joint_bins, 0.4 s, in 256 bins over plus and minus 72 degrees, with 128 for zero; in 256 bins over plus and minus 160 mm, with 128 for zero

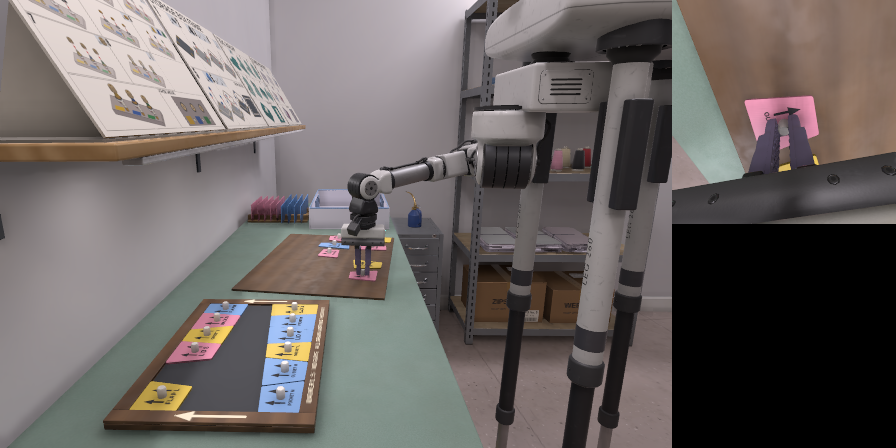R joints 103 87 -103 133 79 -82 -54, 514 -205 24, 0 0 -100, 100 -10 0, 12. Torso joints 648. Base. Camera 554 872 410, 3 -97 -23, -100 -3 -1

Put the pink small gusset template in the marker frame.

128 130 132 129 132 126 128 0 128 128 128 128
